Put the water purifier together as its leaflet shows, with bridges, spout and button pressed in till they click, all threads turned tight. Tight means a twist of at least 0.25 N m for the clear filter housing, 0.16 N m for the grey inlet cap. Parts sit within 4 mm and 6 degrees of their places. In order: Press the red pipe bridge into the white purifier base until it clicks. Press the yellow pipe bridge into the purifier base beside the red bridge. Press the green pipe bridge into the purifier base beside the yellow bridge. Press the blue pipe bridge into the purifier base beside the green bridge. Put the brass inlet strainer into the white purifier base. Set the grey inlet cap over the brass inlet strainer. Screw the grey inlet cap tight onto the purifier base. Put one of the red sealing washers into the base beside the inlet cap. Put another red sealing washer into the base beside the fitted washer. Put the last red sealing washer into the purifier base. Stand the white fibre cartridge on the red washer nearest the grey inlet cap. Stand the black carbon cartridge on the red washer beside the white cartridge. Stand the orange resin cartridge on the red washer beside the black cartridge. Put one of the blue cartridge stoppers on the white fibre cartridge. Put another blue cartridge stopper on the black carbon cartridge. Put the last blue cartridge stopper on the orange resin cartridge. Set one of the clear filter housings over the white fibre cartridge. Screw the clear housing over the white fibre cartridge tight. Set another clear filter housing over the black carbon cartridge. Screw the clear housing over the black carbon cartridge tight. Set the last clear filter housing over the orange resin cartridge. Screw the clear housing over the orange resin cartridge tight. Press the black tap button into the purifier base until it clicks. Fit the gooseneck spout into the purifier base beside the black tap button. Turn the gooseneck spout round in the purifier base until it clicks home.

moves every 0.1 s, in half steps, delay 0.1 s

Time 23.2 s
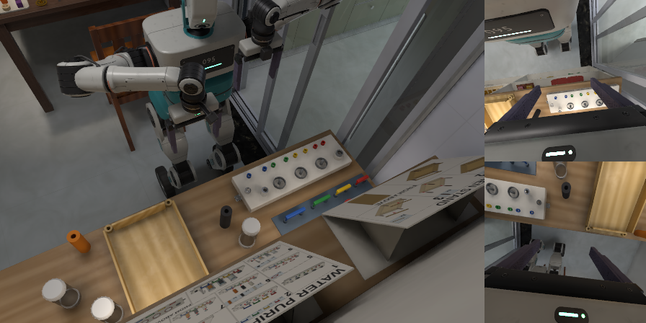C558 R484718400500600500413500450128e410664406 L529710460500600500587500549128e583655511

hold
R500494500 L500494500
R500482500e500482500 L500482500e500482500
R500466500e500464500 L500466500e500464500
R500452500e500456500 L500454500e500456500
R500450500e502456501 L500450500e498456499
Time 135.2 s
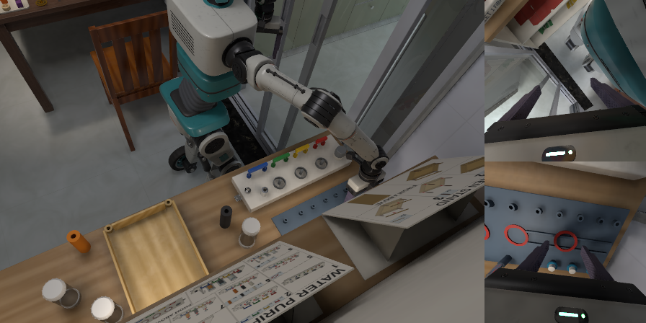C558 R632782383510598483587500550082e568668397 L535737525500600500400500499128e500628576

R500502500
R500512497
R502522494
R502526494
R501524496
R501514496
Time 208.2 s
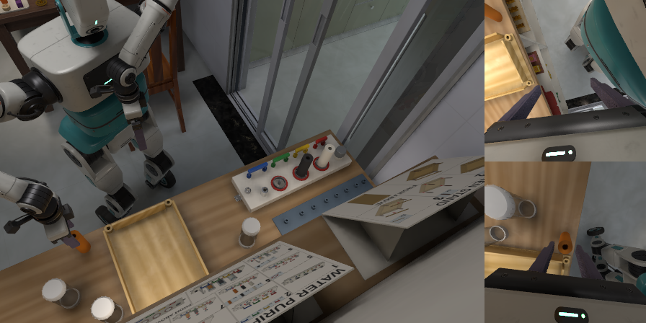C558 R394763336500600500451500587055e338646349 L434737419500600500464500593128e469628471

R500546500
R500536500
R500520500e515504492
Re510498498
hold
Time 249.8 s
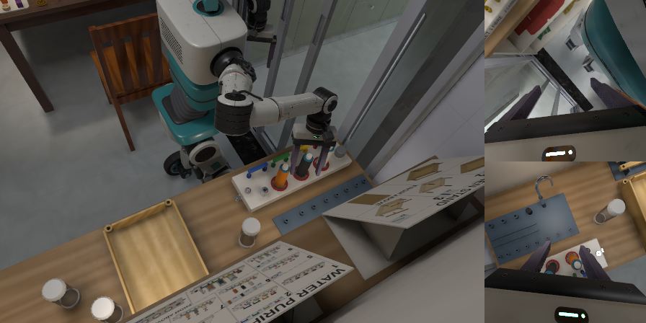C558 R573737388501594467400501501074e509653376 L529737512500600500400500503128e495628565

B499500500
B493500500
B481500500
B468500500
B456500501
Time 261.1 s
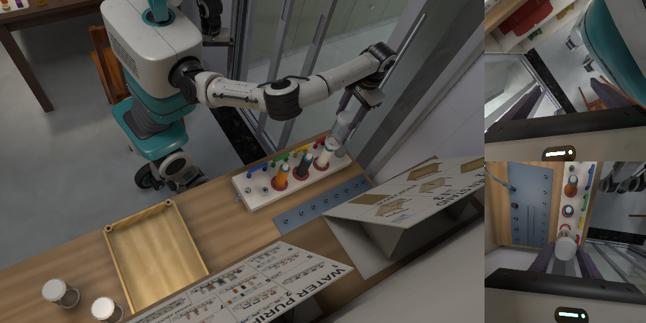C558 R605713427500600500451500587057e539654390 L489738500500600500401500488128e448628548

R500502500
R500518500
R500538497
R500554497
R500562500
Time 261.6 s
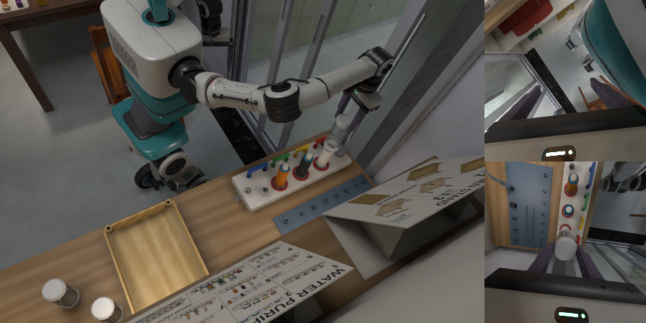C558 R605718427500600500451500587057e540656389 L489737500500600500401500488128e448628548

R500566500
R500566500
R500564500
R500560500
R500552500
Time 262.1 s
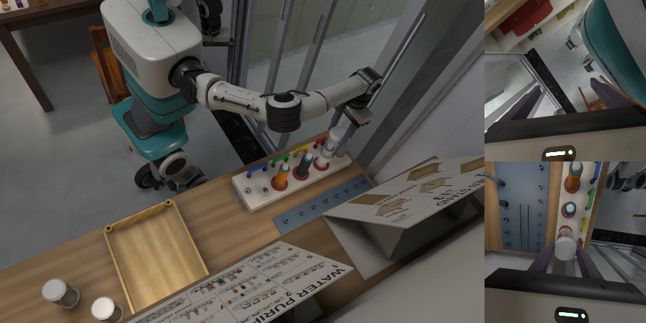C558 R605736427500600500451500587057e541662387 L489737500500600500401500488128e448628548

R497542500
R497534500
R500528500
R500516500
R500506500
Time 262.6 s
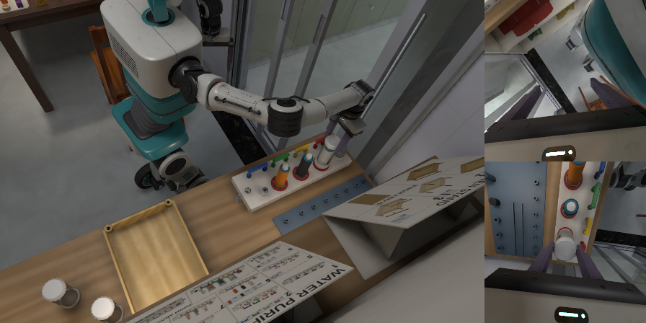C558 R605747427500600500451500587057e543666386 L489737500500600500401500488128e448628548

hold
hold
R500506500499528502500
R500506500499560502500e502498504
R500506500500582500500
R500506500500594500500
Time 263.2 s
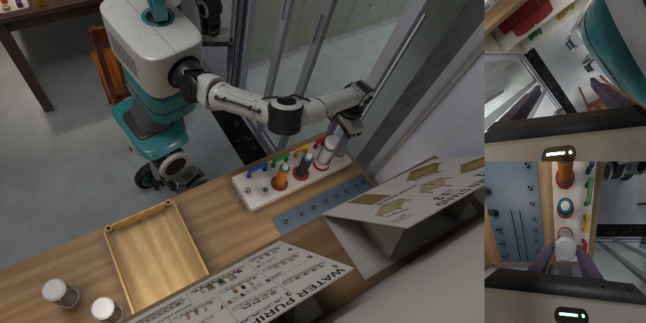C558 R605747427500600500471500596057e543665387 L489738500500600500401500488128e448628548

R500508500499600502500
R500508500499602502500
R500508500499602502500
R500508500499602502500
R500508500500602500500e501486511
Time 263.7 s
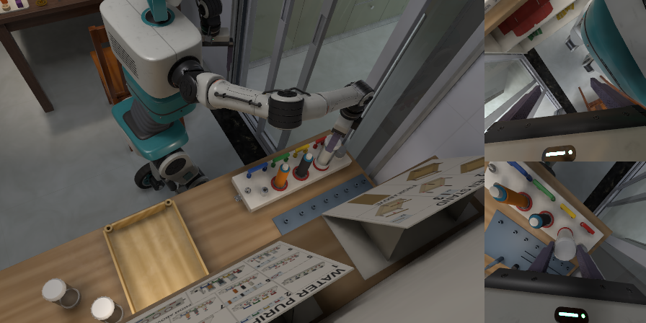C558 R605747427500600500558500582057e543661389 L489737500500600500401500488128e448628548

R500508500500602500500e501486511
R500506500500602500500e501484514
R500506500500602500500
R500508500500602500500
R500508500502600501500
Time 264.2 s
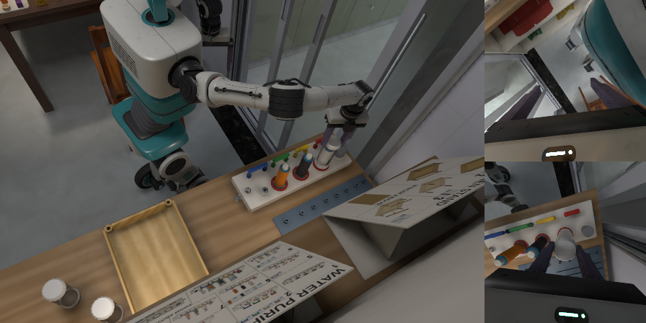C558 R605747427500600500600500501057e542656393 L489738500500600500401500488128e448628548

R501508498502590501500
R500506500500572500500
R500506500499542502500
R501506498499516502500
hold
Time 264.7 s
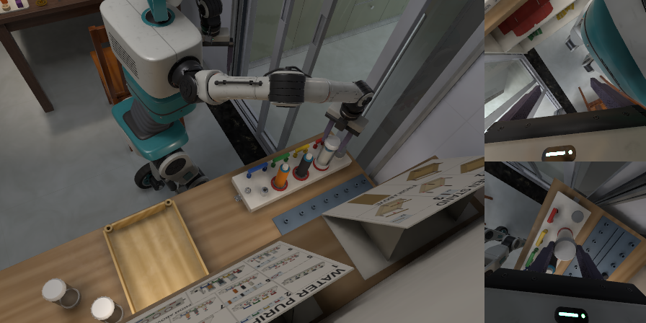C558 R605747427500600500577500436057e542651398 L489737500500600500401500488128e448628548

hold
R502500501500500500500
hold
hold
hold
R500500500
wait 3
R500500500500500500511
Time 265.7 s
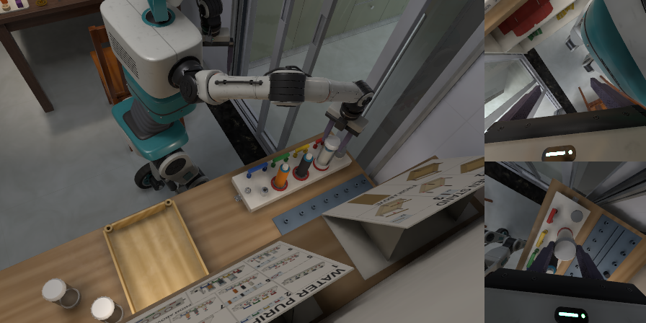C558 R605747427500600500576500435057e542651398 L489737500500600500401500488128e448628548

hold
hold
hold
R500502500500494500500
R500504500500466500500
R500506500502436501500
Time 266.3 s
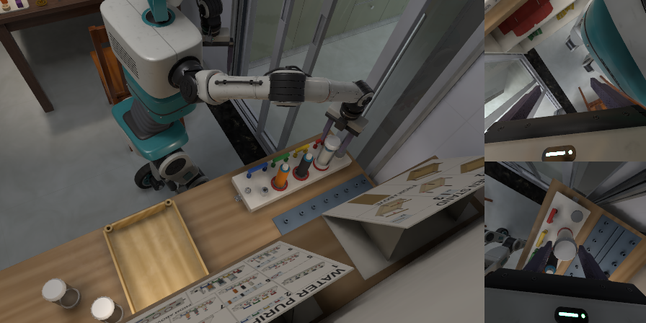C558 R605747427500600500577500436068e542651397 L489737500500600500401500488128e448628548

R500504500502412501500
R501502498500398500500
R500500500500394500500
R500500500500394500500
R500500500500394500500
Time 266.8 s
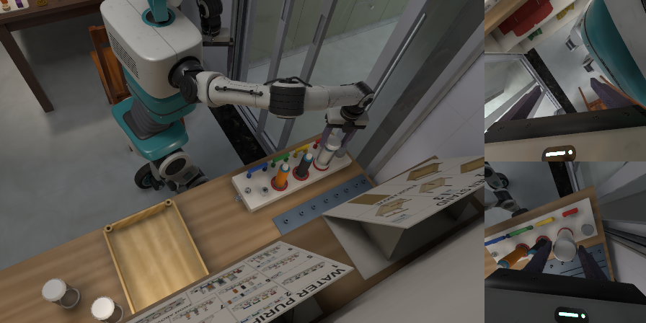C558 R605748427499600500599501512068e542657393 L489737500500600500401500488128e448628548

R500500500500392500500
R500498500500392500500
R500500500500394500500
R500500500500394500500
R500500500503392500500e500524484
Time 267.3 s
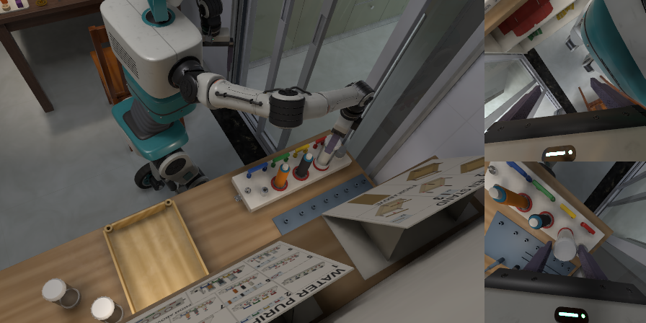C558 R605748427499600499542501591068e543662389 L489737500500600500401500488128e448628548

R500500500502392501500
R501500498500394500500
R500500500500394500500
R500500500500392500500
R500500500500392500500
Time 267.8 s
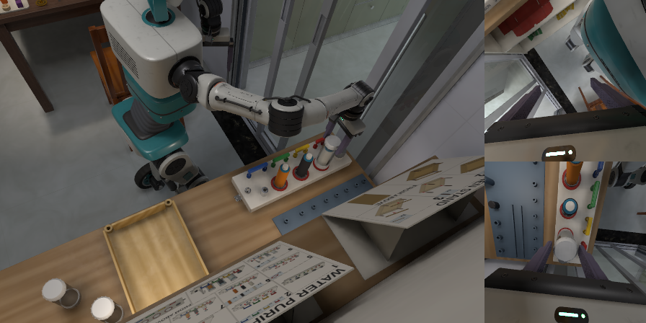C558 R605748427500600499445500584068e543666387 L489737500500600500401500488128e448628548

R500498500502394501500
R500498500502394501500
R502500501500392500500e501518493
R500502500500392500500
R498500499500394500500
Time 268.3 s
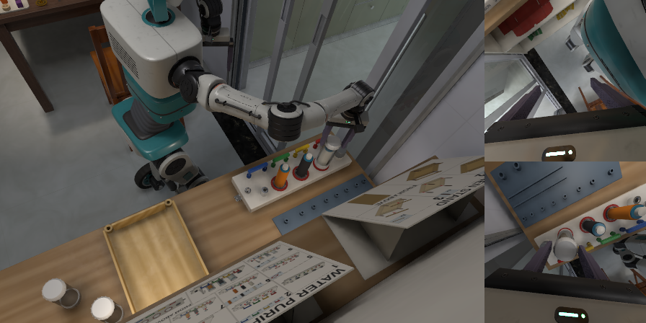C558 R605747427500600500400500498068e543670385 L489737500500600500401500488128e448628548

R500498500500394500500
R500500503500392500500
R500500500500392500500
R500500500502396501500
R500500500500408500500
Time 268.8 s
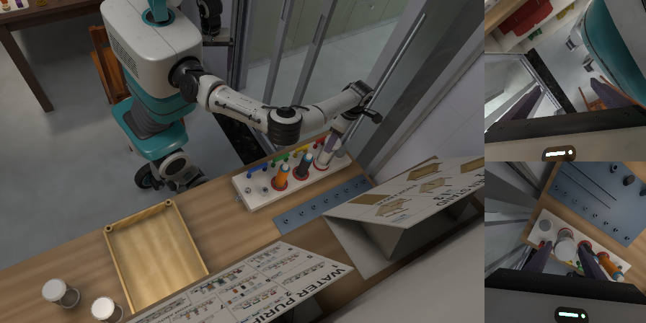C558 R605748427501600500449500414068e543672384 L489737500500600500401500488128e448628548

R500500500500426500500
R500498500500458500500
hold
R500500500
R500500500500500500484
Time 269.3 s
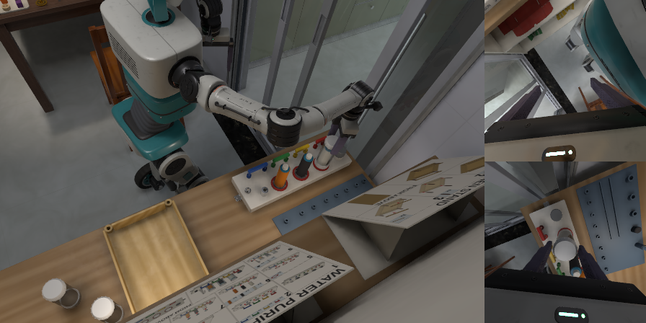C558 R605747427500600500501500400068e543672384 L489737500500600500401500488128e448628548

hold
hold
hold
hold
hold
R500500500500508500493
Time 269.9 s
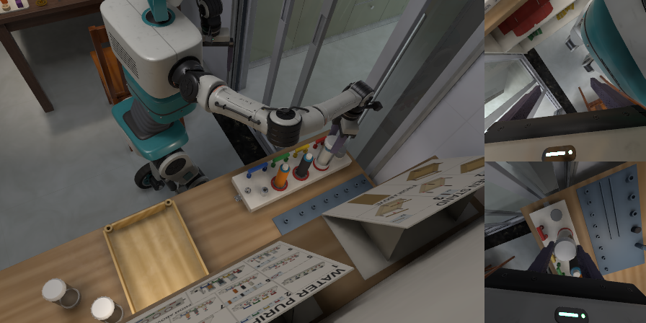C558 R605747427500600500501500400057e543672384 L489737500500600500401500488128e448628548

R500500500500536500504
R500500500500566500500e500502500
R500500500500588500500
R500502500500600500500
R500502500500606500500
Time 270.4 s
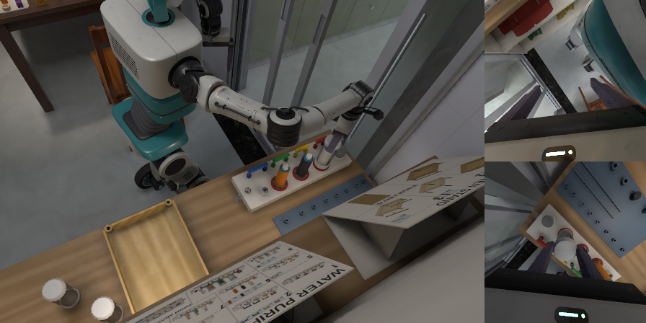C558 R605747427501600500450501414057e543672384 L489737500500600500401500488128e448629548

R500502500500608500500
R500502500500608500500e503498503
R500502500500606500500
R500502500500606500500
R500502500500608500500
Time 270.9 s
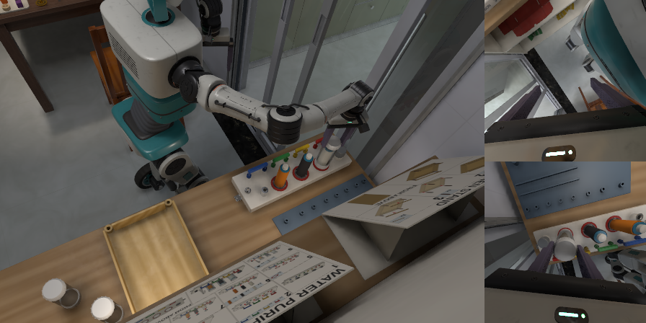C558 R605747427501600500400501496057e543670385 L489737500500600500401500488128e448628548

R500502500500608500500
R500500500500608500500
R502502501500608500500
R502502501500608500500e502490507
R500502500500608500500
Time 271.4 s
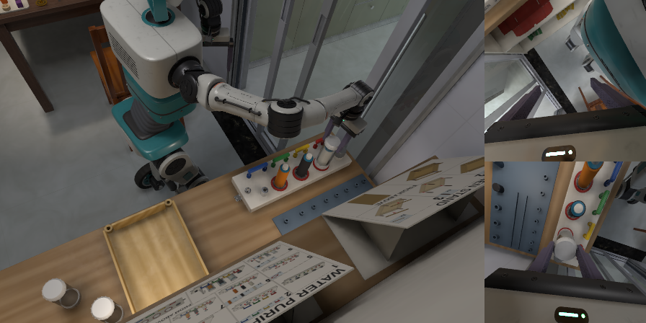C558 R605748427500600500445500583057e543667386 L489737500500600500401500488128e448628548

R500502500500606500500
R500502500500606500500
R503502500500608500500
R503502500500608500500
R501502498500608500500e499488507
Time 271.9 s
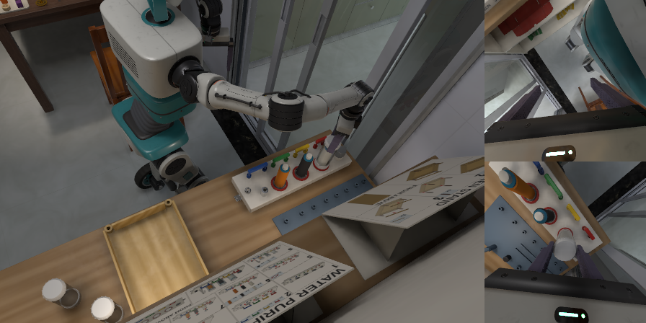C558 R605748427500600500541500591057e543663388 L489737500500600500401500488128e448628548

R501502498500608500500
R501500498500606500500
R501502498500606500500
R501502498500608500500
R501502498500608500500
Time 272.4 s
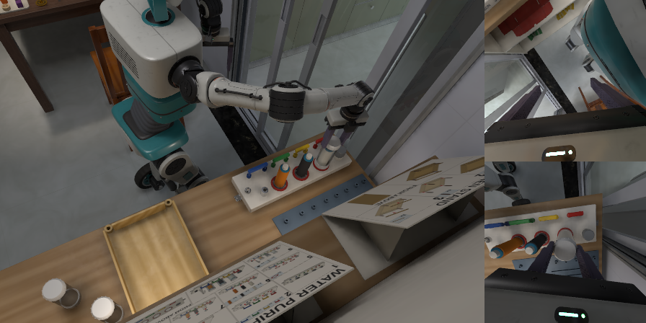C558 R605748427500600500599500514057e542658392 L489737500500600500401500488128e448628548

R501500498500604500500
R501500498500592500500
R501500498499574502500e500486516
R500500500499542502500
hold
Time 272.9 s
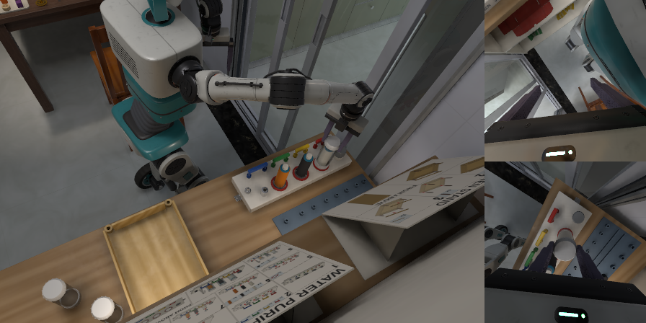C558 R605748427500600501577500436057e542652396 L489737500500600500401500488128e448628548

hold
R500500500500500500511
hold
hold
hold
hold
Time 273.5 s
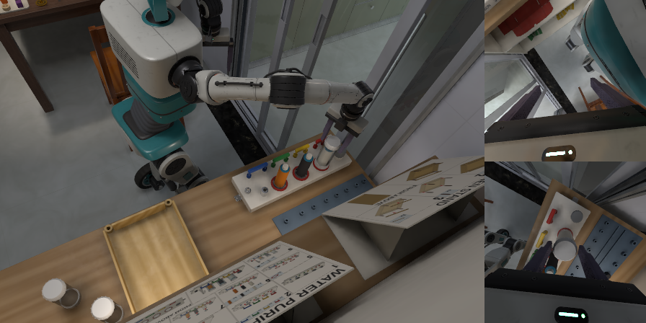C558 R605748427500600501575500434068e542652397 L489737500500600500401500488128e448628548

R498500499500480500500
R498500499500450500500
R500502500500422500500
R502500501500404500500
R500500500500396500500
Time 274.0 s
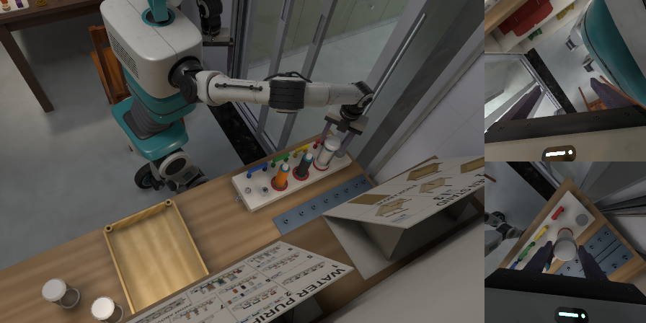C558 R605748427500600501593500464068e542654395 L489737500500600500401500488128e448628548

R500500500500394500500
R500500500500392500500
R500500500500392500500
R500500500500392500500e502528483
R501500498500394500500
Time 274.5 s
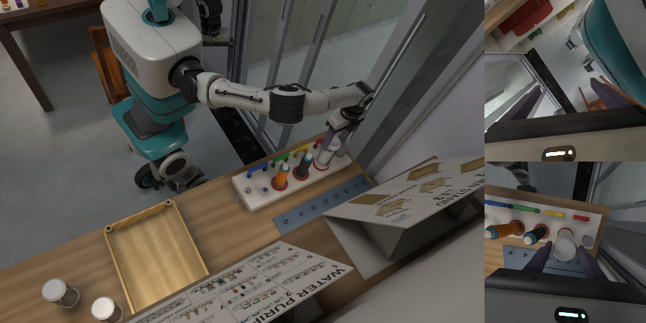C558 R605748427499600500581500559068e543660390 L489737500500600500401500488128e448628548

R501502498500394500500
R500500500501392498500
R499500502500392500500
R500500500500394500500
R500500500500394500500
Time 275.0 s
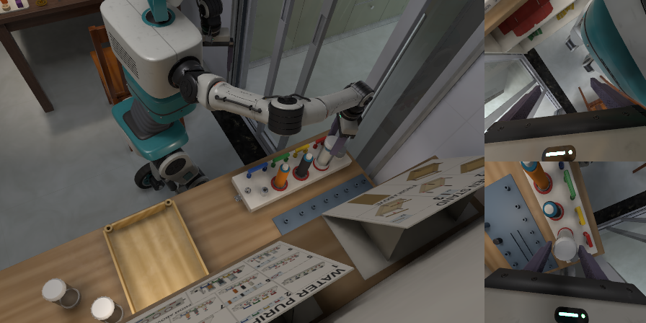C558 R605748427500600500493500600068e543665387 L489737500500600500401500488128e448628548

R500500500500392500500
R500500500502392501500
R500500500502394501500
R500500500500394500500
R500500500500392500500
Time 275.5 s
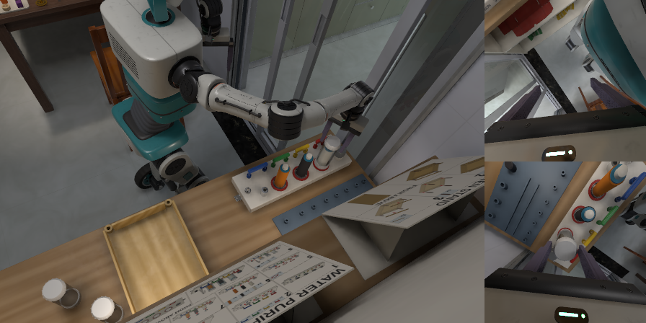C558 R605748427500600500412500547068e543668386 L489737500500600500401500488128e448628548

R500502500500392500500e501518493
R500500500500394500500
R500500500500394500500
R500500500500392500500
R500500500500392500500
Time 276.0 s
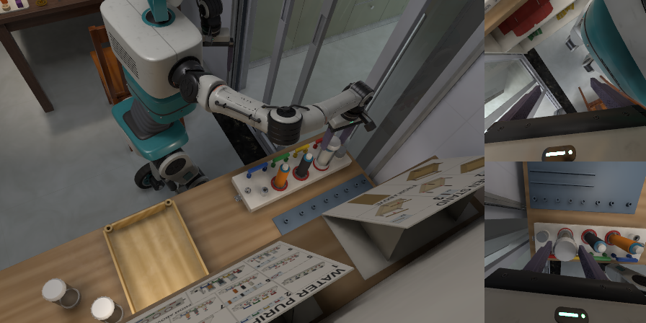C558 R605748427501600500413500450068e543671384 L489737500500600500401500488128e448628548

R500500500500394500500
R500500500500402500500
R500500500500414500500
R500500500500442500500
R500500500500476500500
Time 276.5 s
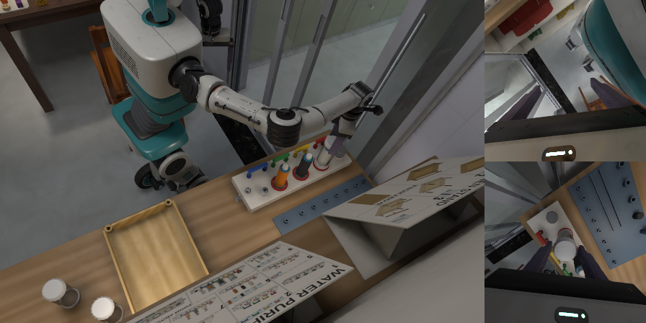C558 R605748427501600500489501401068e543673384 L489737500500600500401500488128e448628548

hold
R500500500500500500484
hold
hold
hold
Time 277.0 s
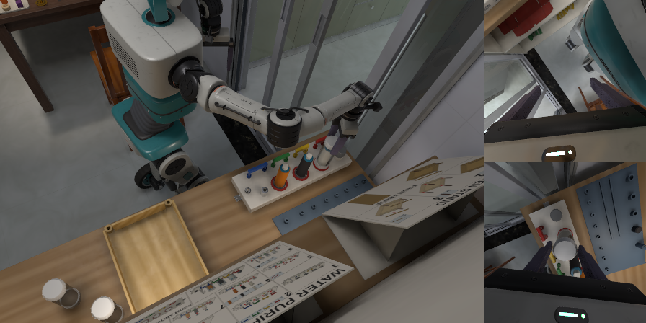C558 R605748427501600501500501400058e543673384 L489737500500600500401500488128e448628548

hold
R500500500499520502493
R500500500499550502504e502502501
R500500500500578500500
R500500500500596500500
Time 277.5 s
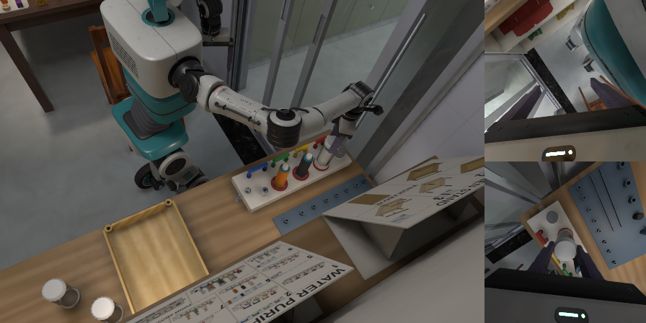C558 R605748427500600500475501403057e543673384 L489737500500600500401500488128e448628548

R500500500499604502500
R500500500499606502500
R500500500499608502500
R500500500499608502500
R500500500499608502500e500492506
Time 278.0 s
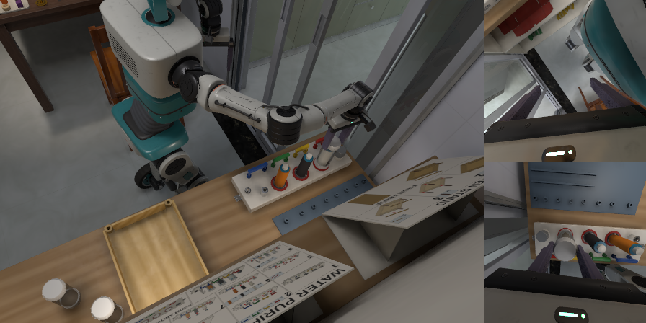C558 R605748427501600500405501467057e543671384 L489737500500600500401500488128e448628548

R500500500499608502500
R500500500499608502500
R500500500500606500500
R502500501500606500500
R502500501500608500500e502492507
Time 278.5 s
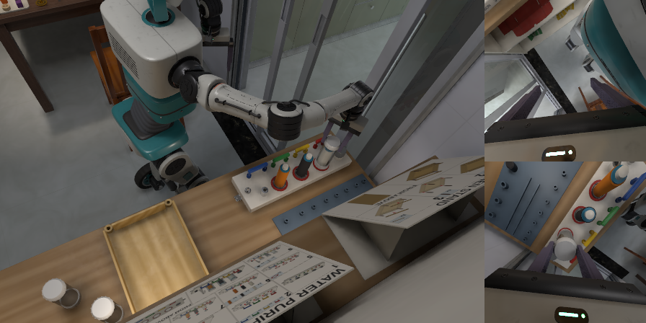C558 R605748427500600499422501563057e543668386 L489737500500600500401500488128e448628548

R502500501500608500500
R502500501500608500500
R502500501500608500500
R503500500500606500500
R503500500500606500500
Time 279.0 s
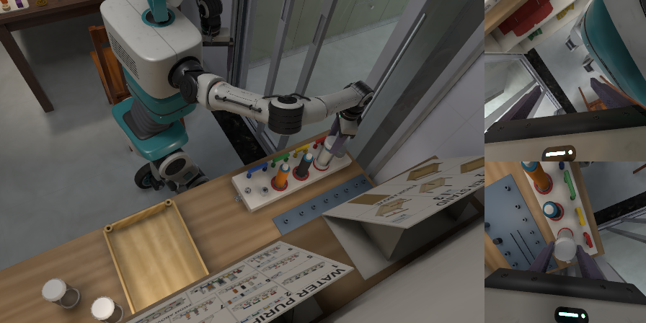C558 R605748427500600500512500599057e543665388 L489737500500600500401500488128e448629548

R501500498500608500500e500490506
R501500498500608500500
R501500498500608500500
R501500498500608500500
R501500498500608500500
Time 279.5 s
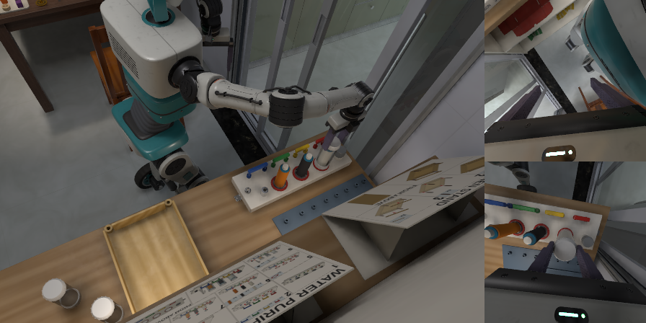C558 R605748427500600500591500542057e543660390 L489737500500600500401500488128e448628548

R501500498500608500500
R501500498500606500500
R501500498500598500500
R501500498499586502500
R501500498499558502500e501490511
